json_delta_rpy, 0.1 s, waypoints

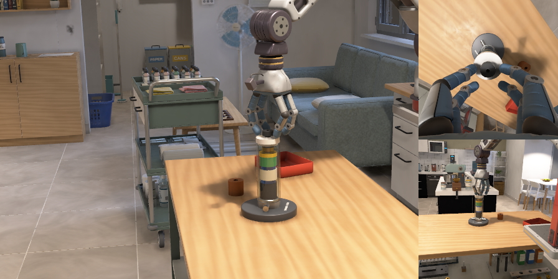R 780 297 213, 0 0 -100, 67 -75 0, 39, tips 19 -27 146, 18 28 147, -18 27 147, -18 -27 146. Camera 1114 1885 572, -11 -97 -23, -99 12 -3

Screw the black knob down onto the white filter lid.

{"arm": {"position": {"x": 15.4, "y": -5.4, "z": 0.2}, "rotation": {"roll": 0.0, "pitch": 0.0, "yaw": 55.2}, "thumb": {"thumb_x": -0.4, "thumb_y": -0.6, "thumb_z": 0.0}, "middle": {"middle_x": 0.0, "middle_y": 0.3, "middle_z": 0.0}, "ring": {"ring_x": 0.0, "ring_y": -0.8, "ring_z": 0.0}}}
